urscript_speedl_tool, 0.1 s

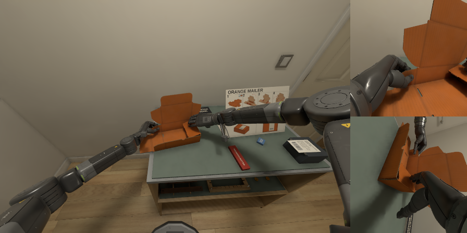R 152 518 521, 0 82 57, -100 -4 6, 96, tips 15 -13 123, 21 107 124, 4 107 125, -12 107 121, -28 105 101. L -113 544 525, 68 58 45, 26 38 -89, 0, tips 19 -44 122, 22 -56 126, 4 -51 125, -12 -47 122, -27 -47 108. Base. Head 0 38. Camera 1398, 0 65 76, 100 0 0

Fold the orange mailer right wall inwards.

speedl(in_tool([-0.037, 0.005, 0.020, -0.31, 0.02, -0.59]), a=5) # right
rq_move(0) # right
set_thumb([0.000, 0.000, 0.000]) # right
set_index([0.000, 0.000, 0.000]) # right
set_middle([0.000, 0.000, 0.000]) # right
set_ring([0.000, 0.000, 0.000]) # right
set_little([0.000, 0.000, 0.000]) # right
speedl(in_tool([0.000, 0.000, 0.000, 0.00, 0.00, 0.00]), a=5) # left
rq_move(255) # left
set_thumb([0.000, 0.000, 0.000]) # left
set_index([0.000, 0.000, 0.000]) # left
set_middle([0.000, 0.000, 0.000]) # left
set_ring([0.000, 0.000, 0.000]) # left
set_little([0.000, 0.000, 0.000]) # left
set_base([0.000, 0.000, 0.00])
set_head([0.00, 0.00])
